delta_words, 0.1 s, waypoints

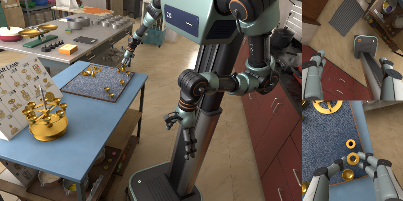R -146 668 1483, -31 94 15, 42 -1 91, 19, tips 0 -19 145, 12 19 147, -12 14 146. L 153 510 529, 0 100 0, -43 0 90, 126, tips 0 75 145, 12 -74 147, -12 -74 147. Base. Camera 1526, 6 55 83, 99 -10 0

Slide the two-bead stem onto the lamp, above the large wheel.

R left 42 up 17 near 38 ccw 7 close 14t500509497i500491497m500494498 L right 0 ccw 1 B500500500
